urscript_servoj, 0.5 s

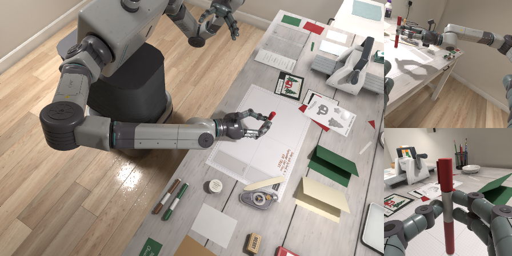R joints -33 127 56 96 -118 -8 -44, 831 -135 871, 74 67 -11, 66 -75 -7, 8, tips 0 -13 145, 12 12 147, -12 12 147. L joints 44 23 14 135 -85 77 -92, 519 125 955, 37 -93 -7, -85 -37 38, 126, tips 0 75 145, 12 -74 147, -12 -74 147. Torso joints 18. Camera 833 -644 1560, -25 45 -86, 87 50 1
servoj([-0.5814, 2.2119, 0.9838, 1.6738, -2.0535, -0.1471, -0.7762]) # right
rq_move(239) # right
set_thumb([0.000, -0.013, 0.145]) # right
set_index([0.012, 0.012, 0.147]) # right
set_middle([-0.012, 0.012, 0.147]) # right
servoj([0.7744, 0.4091, 0.2390, 2.3557, -1.4921, 1.3379, -1.6093]) # left
rq_move(0) # left
set_thumb([0.000, 0.075, 0.145]) # left
set_index([0.012, -0.074, 0.147]) # left
set_middle([-0.012, -0.074, 0.147]) # left
set_torso([0.018])

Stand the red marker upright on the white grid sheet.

servoj([-0.7991, 2.2771, 1.1074, 1.5519, -2.0866, -0.3057, -0.9063]) # right
rq_move(255) # right
set_thumb([0.000, -0.005, 0.142]) # right
set_index([0.012, 0.005, 0.144]) # right
set_middle([-0.012, 0.006, 0.144]) # right
servoj([0.7629, 0.4042, 0.2403, 2.3561, -1.4929, 1.3381, -1.6181]) # left
set_torso([0.020])
